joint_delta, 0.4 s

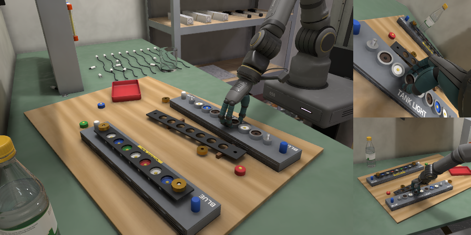R joints 3 18 23 118 -58 14 61, 497 143 50, 0 0 -100, 99 15 0, 26, tips 13 19 104, 18 58 105, 3 59 105. Torso joints 462. Base. Camera 912 654 411, -38 -80 -47, -90 44 -3

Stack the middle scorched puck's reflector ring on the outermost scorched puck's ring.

R540477556489580535425485t501513497i500492498m500495499 B500500500
